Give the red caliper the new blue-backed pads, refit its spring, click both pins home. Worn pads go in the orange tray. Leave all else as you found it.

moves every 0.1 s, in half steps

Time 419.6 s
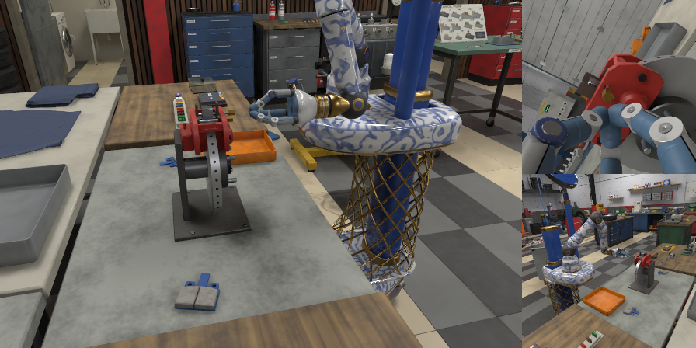C527 R498572472403500477500600500000t500493647i508503647m496505647e541496512

R510498502t500490499i507506499m489504500e521494495
R512498504t500489500i508507500m488505501e521494495
R508500503t500491501i508506501e512498496
hold
Ri502501501
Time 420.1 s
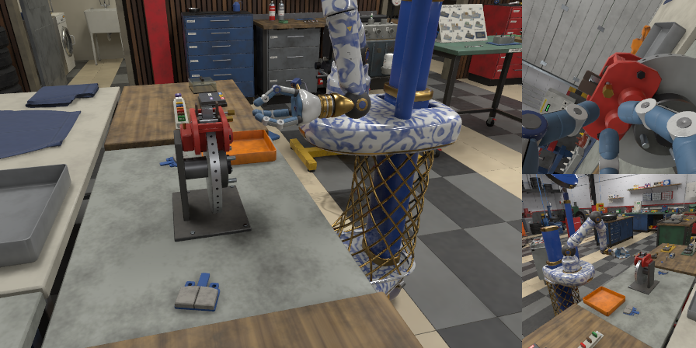C527 R501572473403500477500600500020t500482646i516509646m485509646e545495510

hold
hold
R485500497
R469498493502500501500
R457498492
R453500491503498500500
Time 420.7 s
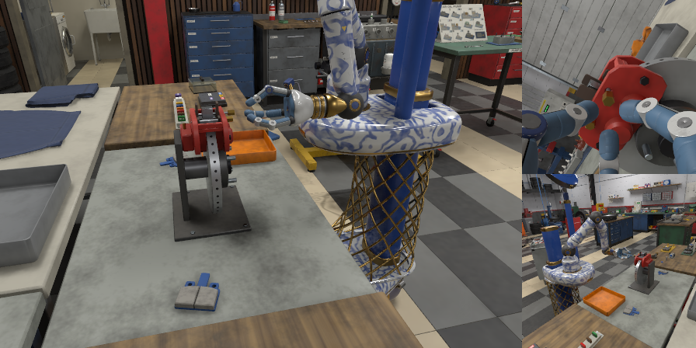C527 R495572471403500478499600501022t500481646i517509647m484509646e543495511

R458500490503498500500
R464498492502500501500
R471498492
R479500495t500503500i497499500m502499500
R490500498t500505500i496498500m504498500
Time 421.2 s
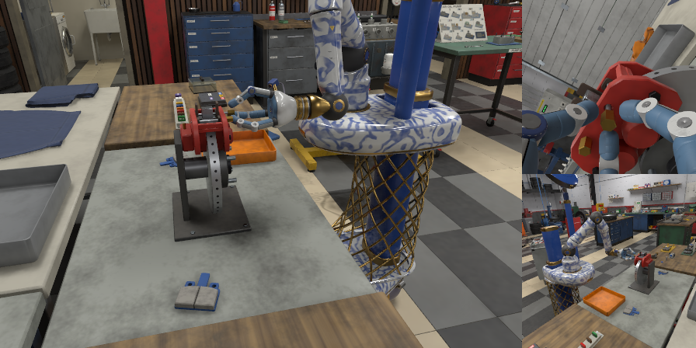C527 R486572469403500477499600503022t500481646i516509647m484509646e540495513

R497500500498500499500i495497500
Rt500505500i495497500m504497500
R500498500498500499500t500505500i495497500m504497500
R500498500496500499500t500503500i495497500m504497500
Rt500501499i498499499m502499499
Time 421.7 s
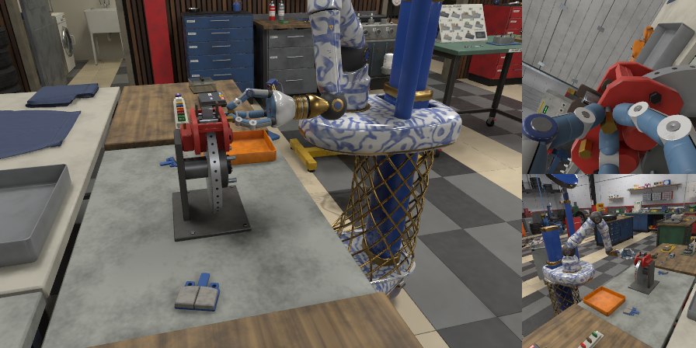C527 R485572469403500477500600500010t500488647i510506648m488507648e540495513

Rt500514492i482489487m519489487
Rt500527481i467481470m533481470
Rt500535472i460477455m540477456
Rt500534474i461477458m540477458
R504500501i462477458
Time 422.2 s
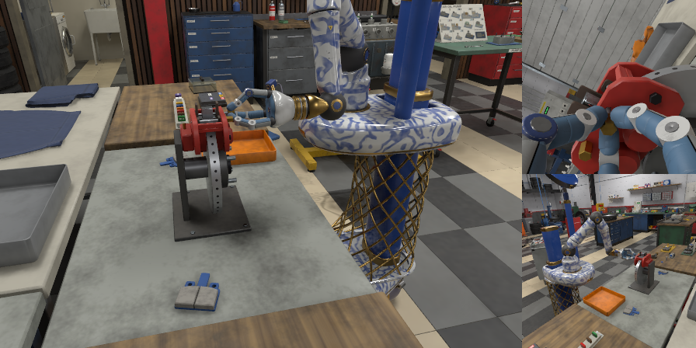C527 R485572469403500477500600500005t500490645i508506645m490506646e540495513

R509500501t500532475
R515500503
R527500504
R539500508500498500500
R549500510
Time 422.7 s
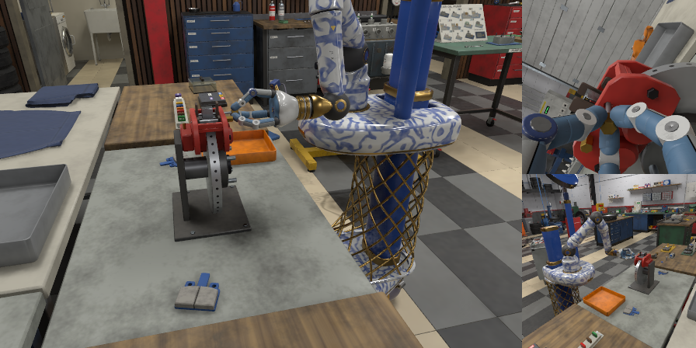C527 R488572470403500477500600500005t500490645i509505646m491506645e541495513

R555500512
R560500513
R552500512
R539500510
R531500507m537476459
